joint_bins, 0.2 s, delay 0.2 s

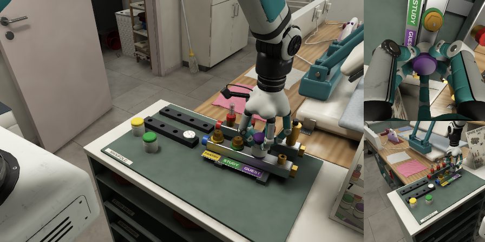R joints 20 46 95 0 39 21, 598 -190 109, 0 0 -100, 75 -66 0, 35, tips 0 -25 146, 24 -8 145, 15 21 145, -15 21 145, -24 -7 145. Torso joints 844. Base. Camera 40 -318 538, 69 46 -56, 53 -85 -3

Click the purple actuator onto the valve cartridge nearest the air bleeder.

128 129 127 128 128 128 60 128 128 128 129 128 128 128 129 128 128 129 128 127 128 128 128 128 128 128
